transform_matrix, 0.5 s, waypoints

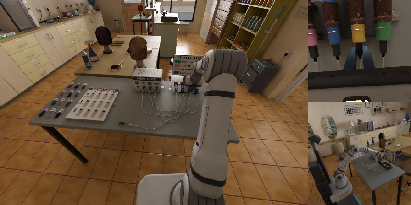R 704 -151 60, 30 -4 -95, -13 -99 0, 13. Base. Camera 2 148 609, 72 -2 -69, -3 -100 0
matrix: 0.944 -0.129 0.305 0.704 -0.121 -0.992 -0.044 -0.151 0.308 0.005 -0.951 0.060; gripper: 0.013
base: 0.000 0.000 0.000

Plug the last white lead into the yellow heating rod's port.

matrix: 0.934 -0.138 0.330 0.703 -0.128 -0.990 -0.052 -0.152 0.334 0.006 -0.943 0.058; gripper: 0.000
